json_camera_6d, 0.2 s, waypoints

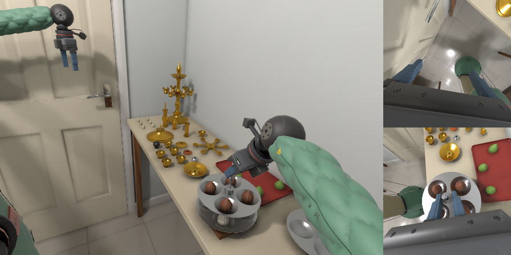R 120 129 601, -36 54 76, 84 -17 51, 22. L -566 -287 964, -6 91 40, 73 32 -60, 110. Base. Camera 521, 6 -91 -40
{"right": {"position": [0.120, 0.129, 0.601], "rotation": [-0.402, -0.827, 0.394, 0.843, -0.165, 0.512], "gripper": 0.022}, "left": {"position": [-0.566, -0.287, 0.964], "rotation": [0.680, -0.255, 0.688, 0.731, 0.318, -0.604], "gripper": 0.110}, "base": [0.000, 0.000, 0.000]}

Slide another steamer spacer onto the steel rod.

{"right": {"position": [0.118, 0.155, 0.612], "rotation": [-0.402, -0.827, 0.393, 0.843, -0.166, 0.512], "gripper": 0.000}, "left": {"position": [-0.566, -0.287, 0.964], "rotation": [0.680, -0.256, 0.687, 0.731, 0.318, -0.604], "gripper": 0.110}, "base": [0.000, 0.000, 0.000]}
